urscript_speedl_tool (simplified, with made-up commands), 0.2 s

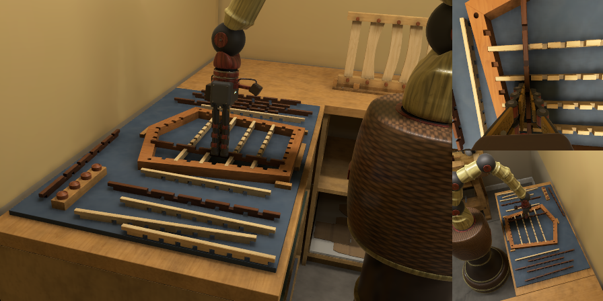R 8 481 1046, -3 99 -11, 27 11 96, 9. Base. Camera 537, 2 42 91, 100 -4 0

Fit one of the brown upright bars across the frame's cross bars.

speedl(in_tool([-0.002, 0.004, -0.001, 0.00, 0.00, 0.00]), a=5)
rq_move(255)
set_base([0.000, 0.000, 0.00])
